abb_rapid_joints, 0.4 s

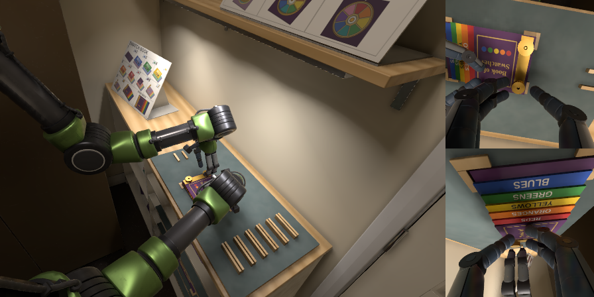R joints -23 12 82 -157 42 27, 562 115 937, -4 67 -74, -100 -6 1, 16, tips 0 -16 145, 12 16 147, -12 16 147. L joints -10 19 85 -38 -111 -85, 566 196 952, 1 -5 -100, -13 99 -5, 31, tips 0 25 146, 12 -24 147, -12 -24 147. Torso joints 735. Camera 263 -350 1527, 44 66 -61, 87 -48 11
T_ROB_R: MoveAbsJ [-23.5,11.6,82.4,-157.3,42.4,26.9], vmax, fine, tool0;
T_ROB_R: g_MoveTo 15.5;
T_ROB_R: Set_thumb [0.0,-16.5,145.0];
T_ROB_R: Set_index [11.5,16.3,146.6];
T_ROB_R: Set_middle [-11.5,16.0,146.7];
T_ROB_L: MoveAbsJ [-9.8,18.9,85.0,-38.4,-111.2,-84.9], vmax, fine, tool0;
T_ROB_L: g_MoveTo 31.4;
T_ROB_L: Set_thumb [0.0,24.6,145.5];
T_ROB_L: Set_index [11.5,-23.9,146.9];
T_ROB_L: Set_middle [-11.5,-23.9,146.5];
Set_torso [735.1];

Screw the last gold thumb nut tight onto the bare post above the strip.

T_ROB_R: MoveAbsJ [-23.6,11.5,81.9,-157.3,41.9,26.6], vmax, fine, tool0;
T_ROB_R: g_MoveTo 16.4;
T_ROB_R: Set_thumb [0.0,-16.6,145.0];
T_ROB_R: Set_index [11.5,17.9,147.3];
T_ROB_R: Set_middle [-11.5,16.1,146.7];
T_ROB_L: MoveAbsJ [-9.5,20.5,82.6,-38.0,-112.7,-81.6], vmax, fine, tool0;
T_ROB_L: g_MoveTo 31.2;
T_ROB_L: Set_thumb [0.0,24.3,145.5];
T_ROB_L: Set_index [11.5,-23.8,146.9];
T_ROB_L: Set_middle [-11.5,-23.5,146.4];
